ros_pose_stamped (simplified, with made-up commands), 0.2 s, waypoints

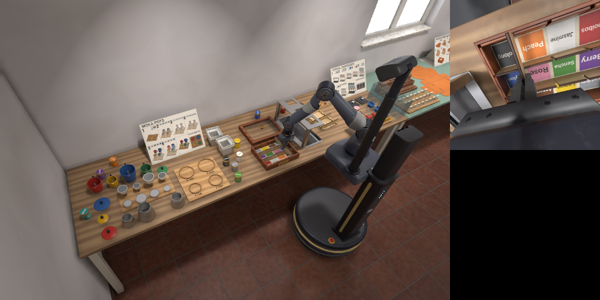R 396 312 75, -4 -2 -100, -1 100 -1, 4. Base. Camera -679 1373 1510, 62 -32 -72, -45 -89 1
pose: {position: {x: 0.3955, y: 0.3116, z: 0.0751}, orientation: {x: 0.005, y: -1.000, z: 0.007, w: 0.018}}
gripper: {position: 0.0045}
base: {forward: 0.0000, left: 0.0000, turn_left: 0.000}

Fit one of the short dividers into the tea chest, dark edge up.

pose: {position: {x: 0.3953, y: 0.3114, z: 0.0701}, orientation: {x: 0.005, y: -1.000, z: 0.007, w: 0.010}}
gripper: {position: 0.0000}
base: {forward: 0.0001, left: 0.0001, turn_left: 0.000}
